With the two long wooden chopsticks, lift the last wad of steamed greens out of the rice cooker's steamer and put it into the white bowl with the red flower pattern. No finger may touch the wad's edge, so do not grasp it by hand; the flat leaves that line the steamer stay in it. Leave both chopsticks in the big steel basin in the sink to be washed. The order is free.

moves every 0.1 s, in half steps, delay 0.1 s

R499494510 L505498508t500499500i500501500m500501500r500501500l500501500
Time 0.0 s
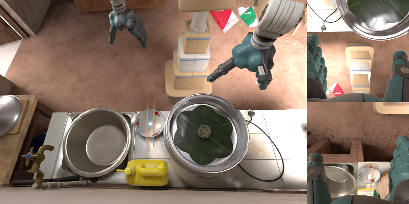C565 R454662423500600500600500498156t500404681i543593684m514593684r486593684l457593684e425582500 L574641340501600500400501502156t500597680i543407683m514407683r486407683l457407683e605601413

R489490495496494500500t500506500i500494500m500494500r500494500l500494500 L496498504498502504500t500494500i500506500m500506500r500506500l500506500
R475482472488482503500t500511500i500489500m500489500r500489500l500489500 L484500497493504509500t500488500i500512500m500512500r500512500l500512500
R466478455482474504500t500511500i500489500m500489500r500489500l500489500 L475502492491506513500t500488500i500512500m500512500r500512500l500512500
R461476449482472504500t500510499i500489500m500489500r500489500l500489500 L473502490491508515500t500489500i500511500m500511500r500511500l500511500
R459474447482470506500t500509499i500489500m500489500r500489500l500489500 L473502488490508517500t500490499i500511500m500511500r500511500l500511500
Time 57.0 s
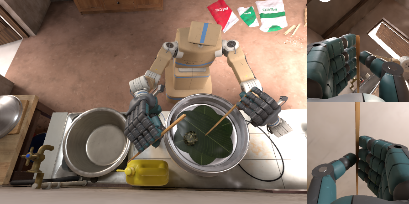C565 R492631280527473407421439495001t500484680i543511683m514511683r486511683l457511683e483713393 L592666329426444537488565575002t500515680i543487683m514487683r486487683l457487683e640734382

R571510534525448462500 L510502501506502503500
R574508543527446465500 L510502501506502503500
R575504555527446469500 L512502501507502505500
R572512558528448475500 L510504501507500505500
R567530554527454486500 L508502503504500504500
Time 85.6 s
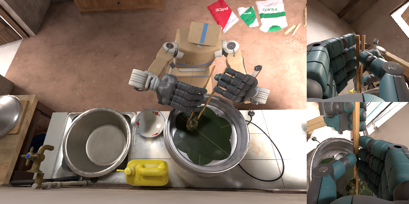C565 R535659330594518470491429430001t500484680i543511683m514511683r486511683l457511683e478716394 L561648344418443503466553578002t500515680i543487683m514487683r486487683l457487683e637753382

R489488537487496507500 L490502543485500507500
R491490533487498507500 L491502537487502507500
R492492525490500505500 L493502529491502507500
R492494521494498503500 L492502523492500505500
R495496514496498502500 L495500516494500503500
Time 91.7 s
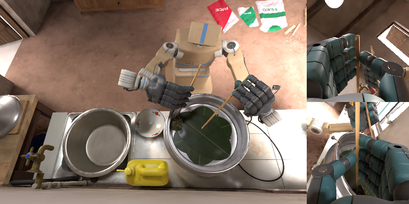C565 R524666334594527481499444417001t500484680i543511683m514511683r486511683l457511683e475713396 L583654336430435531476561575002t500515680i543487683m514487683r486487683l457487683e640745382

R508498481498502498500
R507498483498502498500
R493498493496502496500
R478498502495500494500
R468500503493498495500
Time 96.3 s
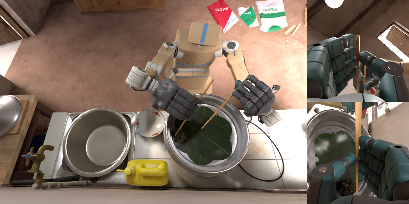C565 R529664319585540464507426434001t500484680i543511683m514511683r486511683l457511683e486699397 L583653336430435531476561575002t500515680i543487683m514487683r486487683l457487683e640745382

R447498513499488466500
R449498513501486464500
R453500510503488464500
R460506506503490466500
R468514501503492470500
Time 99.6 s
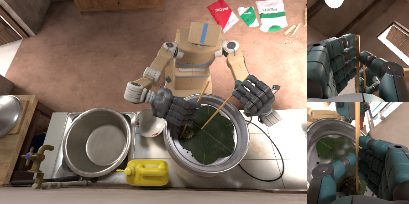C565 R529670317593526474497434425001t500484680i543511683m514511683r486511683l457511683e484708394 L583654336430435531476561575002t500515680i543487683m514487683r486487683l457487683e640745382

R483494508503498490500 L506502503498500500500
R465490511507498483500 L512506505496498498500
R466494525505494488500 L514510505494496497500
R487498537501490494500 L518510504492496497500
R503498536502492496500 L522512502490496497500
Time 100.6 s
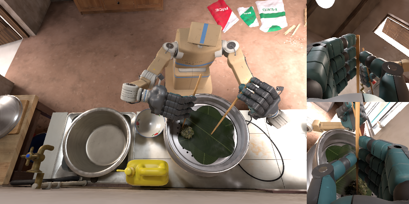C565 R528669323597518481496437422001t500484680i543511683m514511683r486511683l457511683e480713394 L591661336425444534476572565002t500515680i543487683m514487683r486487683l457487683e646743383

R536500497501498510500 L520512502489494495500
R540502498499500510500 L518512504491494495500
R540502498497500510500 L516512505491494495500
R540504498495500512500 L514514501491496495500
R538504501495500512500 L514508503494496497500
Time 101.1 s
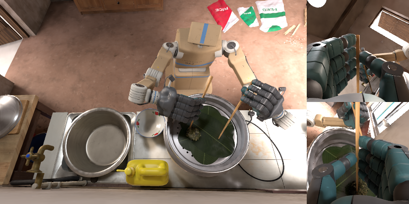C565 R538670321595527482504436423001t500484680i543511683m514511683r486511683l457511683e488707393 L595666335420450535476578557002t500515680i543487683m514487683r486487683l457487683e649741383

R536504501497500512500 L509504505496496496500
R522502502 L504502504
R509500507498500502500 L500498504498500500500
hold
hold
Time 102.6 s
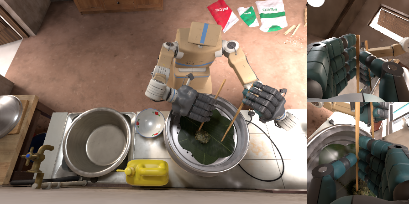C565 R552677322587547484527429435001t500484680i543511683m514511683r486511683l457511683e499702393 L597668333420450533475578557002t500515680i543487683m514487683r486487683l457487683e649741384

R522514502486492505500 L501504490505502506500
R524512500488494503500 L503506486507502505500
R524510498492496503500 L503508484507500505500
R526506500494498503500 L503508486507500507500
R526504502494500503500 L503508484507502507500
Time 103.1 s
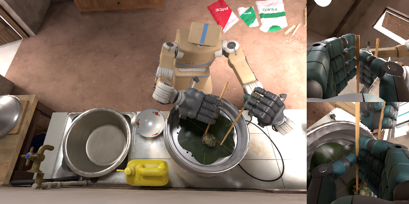C565 R558680320586549485533424444001t500484680i543511683m514511683r486511683l457511683e503703391 L598670328424444531471573562002t500515680i543487683m514487683r486487683l457487683e647742383

R512504505496502504500 L503508484507502507500
R499502508499504506500 L503506486507500505500
R493498511500506504500 L501506490506500503500
R495498512502508504500 L500502496504500504500
L498500502
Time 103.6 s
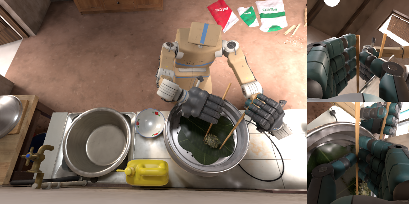C565 R559681320582553480534426443001t500484680i543511683m514511683r486511683l457511683e503706390 L599672323427438529468568566002t500515680i543487683m514487683r486487683l457487683e644740382

R499496506
hold
R499498506
hold
hold
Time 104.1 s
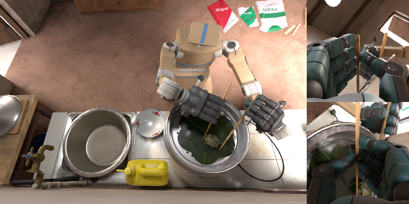C565 R559681320582553480534426442001t500484680i543511683m514511683r486511683l457511683e503706390 L599672322427438529468568566002t500515680i543487683m514487683r486487683l457487683e644740382

hold
hold
R499498506
R497498506
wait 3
R494500503498498496500 L489500515496500496500
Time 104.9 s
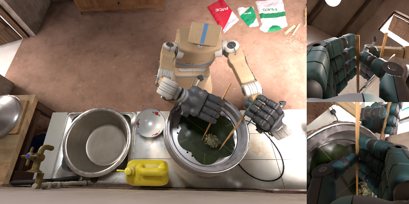C565 R559681321582553480534426442001t500484680i543511683m514511683r486511683l457511683e503706390 L599672322427438529468568566002t500515680i543487683m514487683r486487683l457487683e644740382

R490500503495496492500 L482504520491500491500
R486500501495494490500 L476506524489500487500
R486500501495494488500 L474508526489500487500
R488500501495494488500 L476508526489498487500
R490502501497494490500 L478508522491498487500
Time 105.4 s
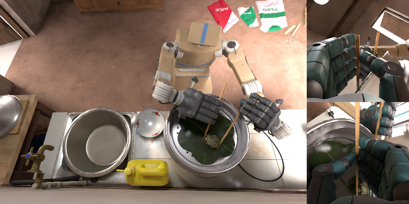C565 R556681320587545482530421447001t500484680i543511683m514511683r486511683l457511683e499711389 L593675326421449534476577559002t500515680i543487683m514487683r486487683l457487683e642736382

R498500502497496494500 L486504517
R504498502 L490498517498500498500
R508498501 L491498513
R508498501 L493498511
R506498501 L495498511
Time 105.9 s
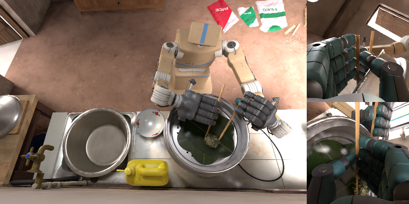C565 R557682319589543483529419449001t500484680i543511683m514511683r486511683l457511683e499711389 L590676328419452535478579557002t500515680i543487683m514487683r486487683l457487683e642738382

R504498502 L495498511
R504498504 L495496511
R504498504 L495498511
R505498506 L497498510
R505498506 L497498508
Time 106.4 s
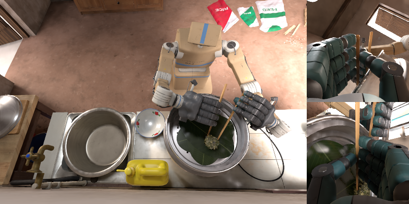C565 R558682318589543483529419449001t500484680i543511683m514511683r486511683l457511683e500710389 L589676328419452535478579557002t500515680i543487683m514487683r486487683l457487683e642740382

hold
hold
hold
hold
hold
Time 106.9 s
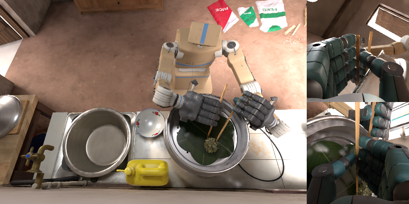C565 R558682318589543483529419449001t500484680i543511683m514511683r486511683l457511683e500710389 L589676328419452535478579557002t500515680i543487683m514487683r486487683l457487683e642740382

R501496506
R501496506498500502500 L499498510498500500500
R501496508494500503500 L501500512494498503500
R501496510492500503500 L501500514492498505500
R501496508492500505500 L501502514492498505500
R501492510490498505500 L501502516490500505500
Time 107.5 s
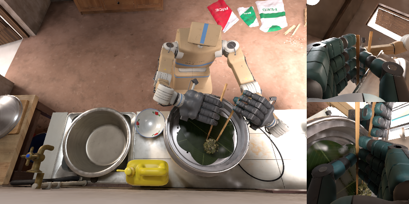C565 R558681318588544481532418453001t500484680i543511683m514511683r486511683l457511683e500711389 L589677330420452536475581553002t500515680i543487683m514487683r486487683l457487683e643742382

R501490514488498505500 L501504516489500507500
R499492514487498507500 L500504518487498507500
R499492512485498507500 L498506518485498507500
R501490514485498507500 L498504518485498507500
R499490514487498507500 L496504518485498507500
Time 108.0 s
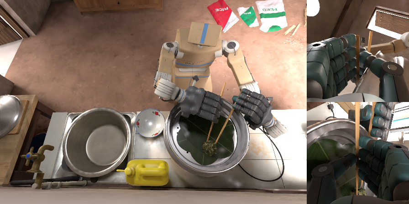C565 R559679321585548477538415464001t500484680i543511683m514511683r486511683l457511683e500711389 L589678333423451542469585542002t500515680i543487683m514487683r486487683l457487683e642743382

R497490514487498507500 L498504518485498507500
R497488514487498507500 L496502518487500507500
R497488514486498505500 L495500516489498507500
R497486514488498505500 L495496516488498505500
R495486511492498505500 L495494516490498503500
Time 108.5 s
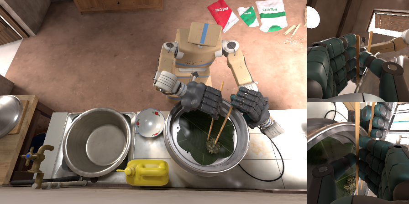C565 R558677324582550472544414476001t500484680i543511683m514511683r486511683l457511683e499712389 L588680336426452546463588531002t500515680i543487683m514487683r486487683l457487683e640743382

R497488510494498503500 L495492514494500503500
R497492508 L497496510496500502500
R499494506498500500500
hold
hold
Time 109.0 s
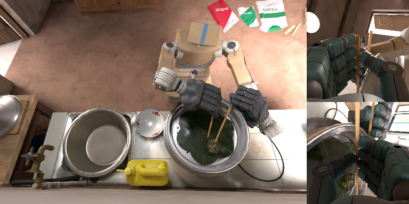C565 R557675325582550471545414479001t500484680i543511683m514511683r486511683l457511683e499711389 L588679337426452548461588528002t500515680i543487683m514487683r486487683l457487683e640743382

hold
R500494498504500498500 L504488502506500499500
R501490492509500493500 L510480497512502501500
R501488492515502489500 L517472488520504500500
R501488490519506484500 L522466478528506499500
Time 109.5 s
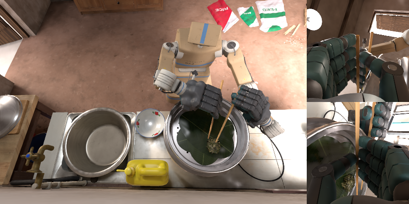C565 R557674323584548475541413472001t500484680i543511683m514511683r486511683l457511683e500708390 L590676335427448545462585536002t500515680i543487683m514487683r486487683l457487683e640742382

R499484488522510482500 L524460472532506499500
R497484486524510480500 L523458470534504499500
R497486486522510478500 L519458468536504499500
R499488484522510478500 L515460465536502499500
R500488482522510478500 L507462463536502497500
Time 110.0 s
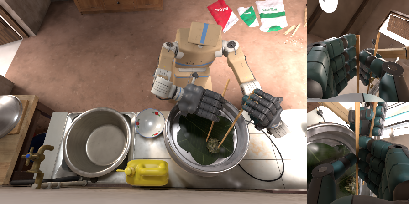C565 R557671318590537477521416450001t500484680i543511683m514511683r486511683l457511683e500706391 L595665324428437529466569563002t500515680i543487683m514487683r486487683l457487683e641736382

R502488482522510478500 L505462463536500495500
R502492480522510478500 L499464466536500495500
R500494482522510478500 L497468466534498495500
R499498484520512478500 L493472467532498493500
R495498486518512480500 L489476471530498493500
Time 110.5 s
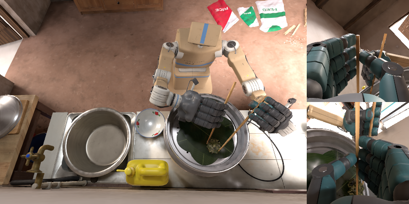C565 R558669311594523474499427432001t500484680i543511683m514511683r486511683l457511683e499709390 L595656311424435509470547583002t500515680i543487683m514487683r486487683l457487683e642730383

R493500489516508482500 L488482477528496493500
R495500492515506485500 L488486481524496494500
R498502496511506487500 L491490487518496494500
R498500500507506489500 L491492495512498495500
L496494502506498497500
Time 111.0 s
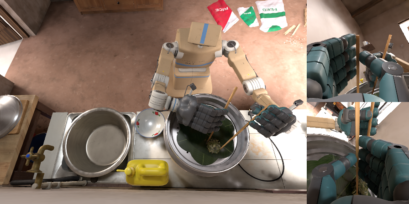C565 R556669308594514470485437424001t500484680i543511683m514511683r486511683l457511683e496717388 L592653304420440495470532590002t500515680i543487683m514487683r486487683l457487683e642728383

R498498504 L499496506
hold
hold
R504498502 L495498509
R506498497 L493498509
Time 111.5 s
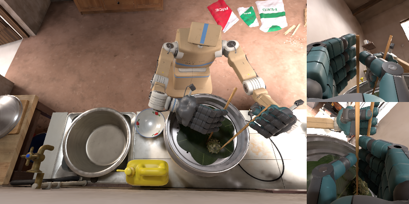C565 R556669307594513470484437424001t500484680i543511683m514511683r486511683l457511683e496717388 L592653304420440494470531590002t500515680i543487683m514487683r486487683l457487683e642729383

R506498497 L493498511
R506498499 L493498513
L495498512
R504496504 L495498511
R504496504 L497498510502500500500
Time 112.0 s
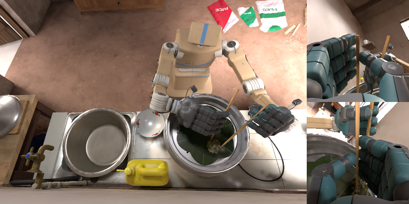C565 R558669306594513470485437424001t500484680i543511683m514511683r486511683l457511683e497715388 L590653304420440494470531590002t500515680i543487683m514487683r486487683l457487683e642731383

L497498510
R502498504
L497496508
hold
hold
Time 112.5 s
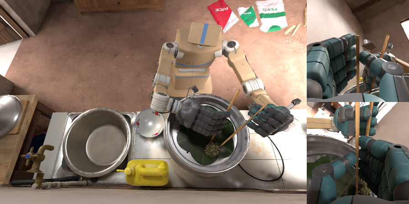C565 R558669305594513470485437424001t500484680i543511683m514511683r486511683l457511683e498715388 L590653305420440494470530590002t500515680i543487683m514487683r486487683l457487683e642732383

hold
hold
R504488518496498502500 L508492521494502501500
R509478531492494505500 L517484537488504501500
R510470547491492507500 L525480552482504500500
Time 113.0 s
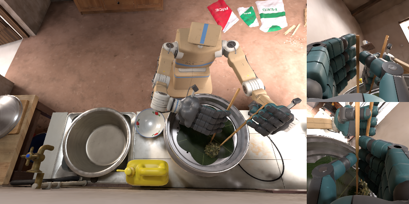C565 R559667308595514471487435425001t500484680i543511683m514511683r486511683l457511683e498714388 L592652308420439498471534589002t500515680i543487683m514487683r486487683l457487683e643731383

R509472553487490507500 L524482562476506500500
R503478556483488510500 L514492569472508499500
R495486555483486512500 L505500572468508499500
R489490553483486512500 L495506573466506497500
R486494549481486510500 L486510572465504495500
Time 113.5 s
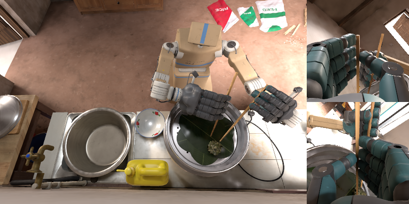C565 R559663322596520479502424435001t500484680i543511683m514511683r486511683l457511683e496713389 L595651325420443518477558578002t500515680i543487683m514487683r486487683l457487683e647733383

R484498546481486510500 L482512570465504493500
R480500544481486510500 L478516566465504491500
R478502542481486510500 L474518565467502489500
R478506540483486510500 L470520563467502487500
R477506538483486510500 L469520559467500487500
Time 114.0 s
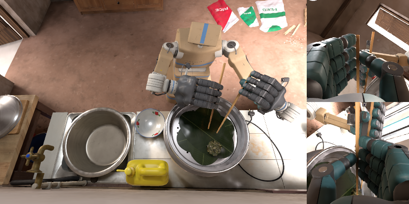C565 R554664333596526487517414452001t500484680i543511683m514511683r486511683l457511683e491714390 L588656343416459536484581556002t500515680i543487683m514487683r486487683l457487683e647735383

R477504536483486510500 L467520557469498487500
R475506534483488508500t500516493 L467522555468496485500
R475506532483488508500 L465520555468496483500
R475508530483488508500 L463520554468496483500
R477508530483488508500 L462520550470494483500
